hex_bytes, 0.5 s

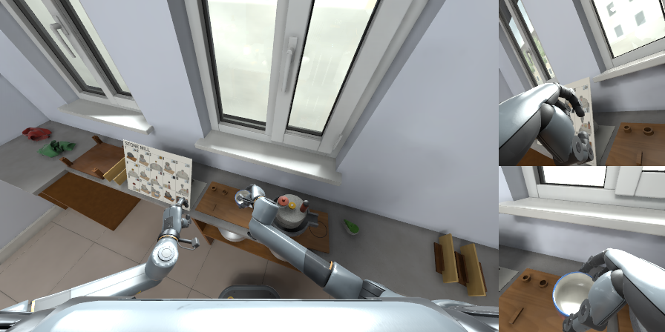R -19 679 377, -52 84 16, 38 5 93, 50, tips 16 1 124, 28 91 125, 6 45 63, -14 43 56. L -253 637 295, 9 81 57, 36 51 -78, 13, tips 17 -26 108, 26 -67 109, 6 -44 75, -13 -40 67. Base. Head 0 50. Camera 848, 0 77 64, 100 0 0

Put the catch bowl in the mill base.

51A5543F2732814955A308008008008008008008008008008008008007FE8008078037FA7F5DCF800800800800800800800800800800800800800800800800800
